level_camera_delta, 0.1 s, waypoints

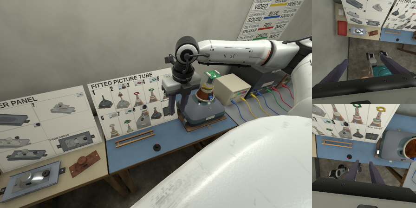R 89 411 361, 1 100 0, 94 -1 34, 40. L -368 72 17, 0 100 0, 81 0 58, 128. Base. Head -36 46. Camera 617, 0 72 69, 100 0 0

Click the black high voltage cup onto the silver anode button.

R468528472500499501500 L500500500 B500500500 E505500
